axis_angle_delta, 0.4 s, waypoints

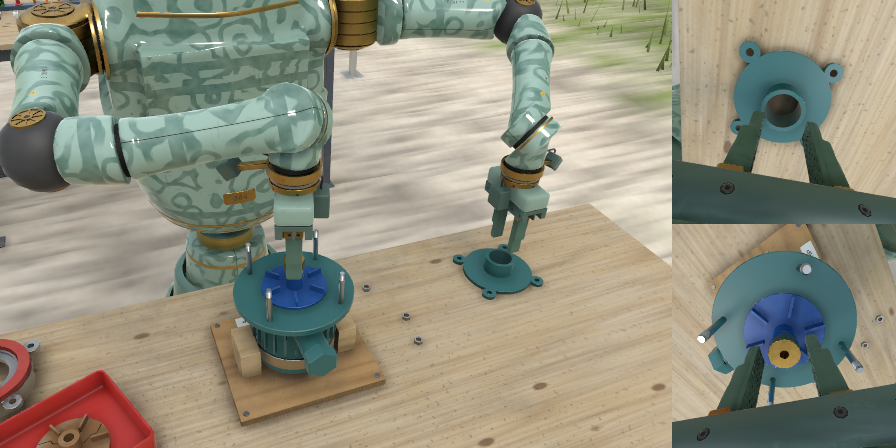R 458 -3 194, 0 0 -100, -94 35 0, 42. L 400 416 80, 1 0 -100, 100 -1 1, 39. Base. Camera 1072 -221 720, -74 34 -58, 39 92 4

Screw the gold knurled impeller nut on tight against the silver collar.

right position: -0.1 0.0 0.0; rotation: 0.00 0.01 1.00 6.6
left position: 0.0 0.0 0.0
base: 0.0 0.0 0.0
